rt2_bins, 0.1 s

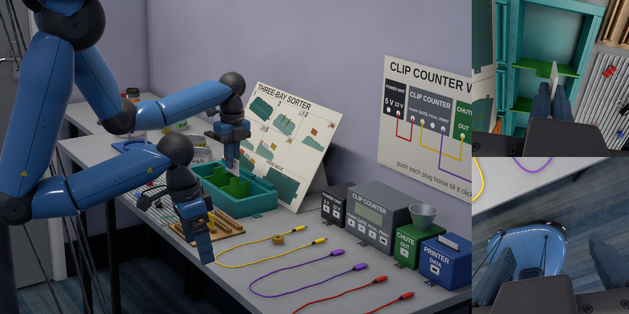R 303 -236 139, 21 0 -98, 0 -100 0, 94. L 555 249 120, 0 0 -100, -98 -19 0, 6. Base. Camera -109 -1547 851, 33 88 -35, 94 -35 0

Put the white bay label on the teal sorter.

0 128 128 128 128 128 128 0 143 141 127 128 128 128 254 128 128 128
